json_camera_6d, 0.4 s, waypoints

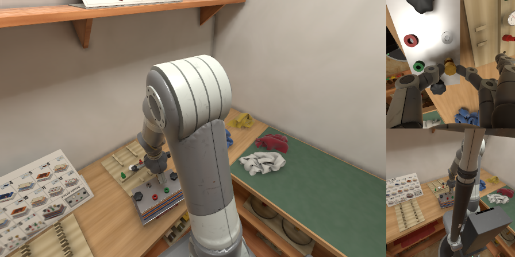R -167 226 799, -6 68 73, -47 -66 59, 20, tips 0 -24 175, 30 98 175, 0 20 177, -30 100 174. Base. Head -35 41. Camera 1719, 0 -75 -66
{"arm": {"position": [-0.167, 0.226, 0.799], "rotation": [-0.882, 0.306, -0.358, -0.467, -0.662, 0.587], "gripper": 0.020, "thumb": [0.000, -0.024, 0.175], "index": [0.030, 0.098, 0.175], "middle": [0.000, 0.020, 0.177], "ring": [-0.030, 0.100, 0.174]}, "base": [0.000, 0.000, 0.000], "head": [-0.604, 0.720]}

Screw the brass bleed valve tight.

{"arm": {"position": [-0.166, 0.225, 0.799], "rotation": [-0.981, -0.127, 0.148, 0.193, -0.728, 0.658], "gripper": 0.006, "thumb": [0.000, -0.006, 0.168], "index": [0.030, 0.097, 0.176], "middle": [0.000, -0.007, 0.165], "ring": [-0.030, 0.095, 0.177]}, "base": [0.000, 0.000, 0.000], "head": [-0.603, 0.720]}
